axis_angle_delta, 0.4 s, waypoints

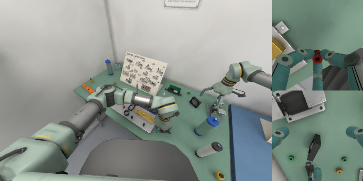R 525 -496 1000, 0 0 -100, -32 95 0, 111, tips 0 -64 147, 55 31 147, -55 32 147. L 326 -139 934, -6 -9 -99, -56 -82 10, 12, tips 0 14 146, 12 -8 146, -12 -7 146. Base. Camera 107 0 1494, 70 4 -72, 5 -100 0

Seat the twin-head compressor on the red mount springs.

right position: -0.4 -6.1 -1.4; rotation: -0.01 0.01 -1.00 35.5; gripper: 11.2; thumb: 0.0 0.0 0.0; index: 0.0 0.0 0.0; middle: 0.0 0.0 0.0
left position: 5.6 7.2 5.7; rotation: -0.01 0.01 1.00 8.3; gripper: 0.0; thumb: 0.0 -0.8 -0.4; index: -1.1 0.7 -0.6; middle: 0.9 0.6 -0.5
base: 0.0 0.0 0.0
